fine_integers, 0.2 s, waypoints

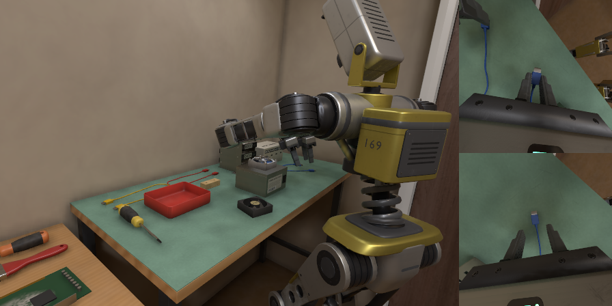R 491 -180 884, -5 -28 -96, -99 17 0, 44. L 391 -42 902, -16 -38 -91, -92 38 0, 17. Base. Camera -498 608 1184, 91 -35 -23, -34 -94 5
49130,-18020,88425,18762,-22274,2657,4406,39135,-4228,90184,15429,-23045,3300,1686,0,0,0

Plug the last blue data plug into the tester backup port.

48888,-19184,86376,18459,-22505,2627,4407,39150,-4261,90178,15432,-23048,3301,0,0,0,4
